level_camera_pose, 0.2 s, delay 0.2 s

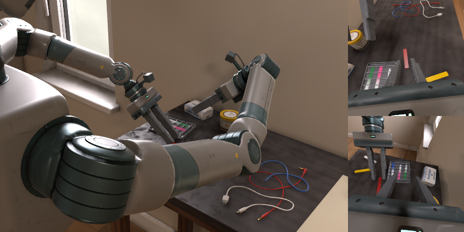R 105 607 1237, -62 66 43, 57 0 82, 60. L 7 688 1165, 63 72 -28, -41 0 -91, 31. Camera 714, 1 46 89, 100 -2 0
R526652559438566543557500582060 L502672541563572472459500409031

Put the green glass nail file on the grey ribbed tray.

R527650559438566543557500582060 L492656546563572472459500409060
